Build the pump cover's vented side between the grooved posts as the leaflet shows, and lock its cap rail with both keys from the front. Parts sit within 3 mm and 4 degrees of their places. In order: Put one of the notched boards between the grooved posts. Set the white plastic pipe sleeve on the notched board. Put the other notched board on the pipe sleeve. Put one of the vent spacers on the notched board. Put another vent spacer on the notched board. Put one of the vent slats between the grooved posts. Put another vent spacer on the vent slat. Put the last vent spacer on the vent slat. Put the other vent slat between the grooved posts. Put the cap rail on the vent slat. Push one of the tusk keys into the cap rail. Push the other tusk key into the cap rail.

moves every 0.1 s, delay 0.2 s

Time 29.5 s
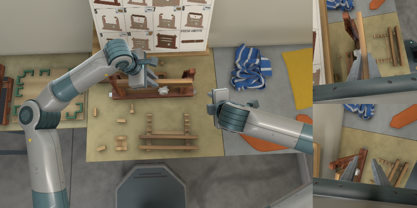C577 R555703300503591540512540409042e629631236 L500700318540592500502499400018e404669278

hold
hold
hold
L498500507
L497503516
L497506521
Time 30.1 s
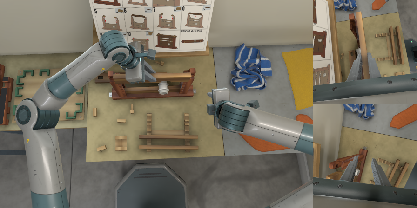C577 R555703300503591540512540409042e629631236 L498694322539592502504500400018e405664278

L497510520
L498513514
L498515507
L499514502
L500512499
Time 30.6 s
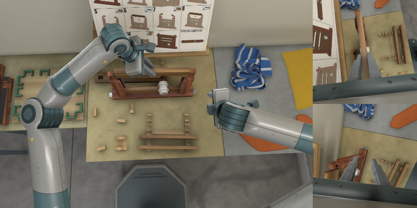C577 R555703300503591540512540409042e629631236 L497697329539592501503500400018e408665278

L500512498500500499500
L499513498500500498500
L498517499500500497500
L497521499501500496500
L498529499503500497500
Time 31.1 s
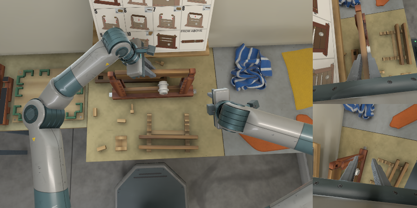C577 R555703300503591541512540409042e629631236 L497703329539592501504500400018e407669278

L498536498505500498500
L499541498506500499500
L499544499505500500500
L499547499
L499551499
